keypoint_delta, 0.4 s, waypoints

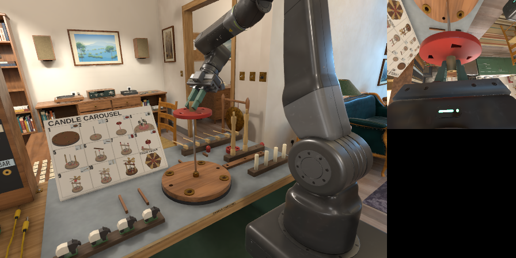R -11 138 697, -47 73 -51, 74 0 -68, 20. Base. Camera 1319, -1 31 95, 100 4 0

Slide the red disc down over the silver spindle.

R502648503515501486485501513 B500500500
